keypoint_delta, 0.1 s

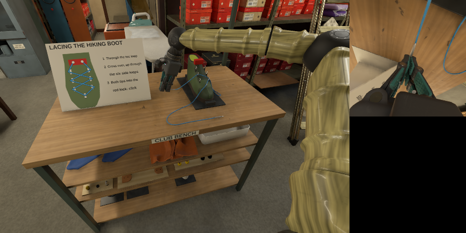R -48 397 705, -27 96 0, 30 8 -95, 2. Camera 471, 0 63 77, 100 0 0

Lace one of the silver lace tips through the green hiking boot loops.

R486533500507502478507499487
